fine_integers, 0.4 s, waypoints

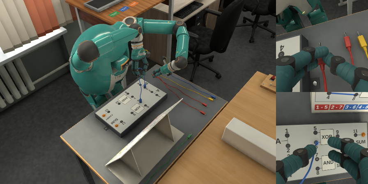R 381 -103 261, 29 -24 -93, -16 -97 20, 17, tips 0 -17 145, 12 17 146, -12 17 146. L 342 110 80, -71 -2 -70, 29 90 -32, 0, tips 0 9 145, 12 1 143, -12 -12 147. Base. Camera 951 -895 1109, -43 56 -71, 82 56 -5
38140,-10271,26073,28777,-1949,4555,1654,0,-1702,14501,1151,1656,14617,-1151,1669,14650,34191,10998,7951,-5185,-23006,2423,0,0,892,14450,1152,126,14269,-1151,-1158,14745,0,0,0

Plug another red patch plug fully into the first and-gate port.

42253,-5705,25454,28382,-788,5728,1604,0,-1710,14499,1151,1667,14612,-1151,1649,14671,36564,13017,11984,-7792,-25006,1340,0,0,-56,14039,1151,195,14251,-1152,515,14043,-8,-12,-1
